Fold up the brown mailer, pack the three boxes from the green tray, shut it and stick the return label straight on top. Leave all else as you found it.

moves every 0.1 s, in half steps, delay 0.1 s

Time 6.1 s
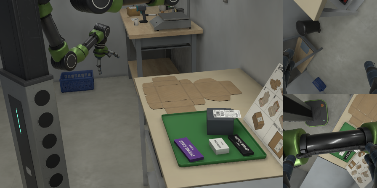C522 R487522606500600500575500566126t500425646i512574647m488574647e522546638 L441662776527583549431552449126t500575645i512426647m488426647e396626684

hold
hold
hold
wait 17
R502520510483484508500t500505500i500495500m500495500 Lt500495500i500505500m500505500
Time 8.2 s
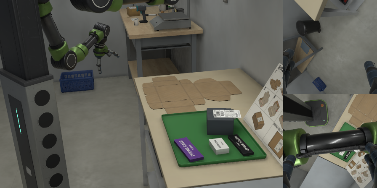C522 R487521606500600500575500566126t500425646i512574647m488574647e522545638 L441661776527583549431552449126t500575645i512426647m488426647e396626684

R506546525464468516500t500512500i500488500m500488500 Lt500488500i500512500m500512500
R506578545440446525500t500511500i500489500m500489500 Lt500488500i500512500m500512500
R504596554422434530500t500511499i500490499m500490499 Lt500489500i500511500m500511500
R499602555410424529500t500511499i500490499m500490499 Lt500489500i500511500m500511500
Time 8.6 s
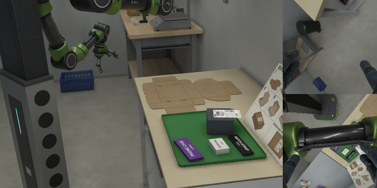C522 R488528609493598481562519576111t500435646i512563647m488563647e512561645 L441661776527583549431552450111t500565646i512437647m488437647e396626685

R495600548406422523500t500511500i500489500m500489500 Lt500489500i500511500m500511500
R498592543405420516500t500512500i500488500m500488500 Lt500489500i500511500m500511500
R501586540405420509500t500513497i500487497m500487497 Lt500489498i500511497m500511497
R510576544405420505500t500512493i500488493m500488493 Lt500489494i500511493m500511493
